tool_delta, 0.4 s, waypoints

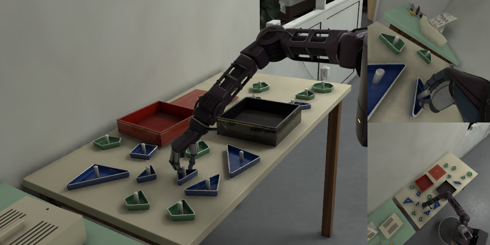R -45 636 1136, -5 100 -1, -92 -5 -39, 19, tips 12 23 105, 20 55 105, 5 55 105, -8 34 56, -18 33 50. Base. Camera 673, -3 40 92, 100 8 0

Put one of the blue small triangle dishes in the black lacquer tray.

R500500501500500500492t500507500i500495500m500495500r500500500l500500500
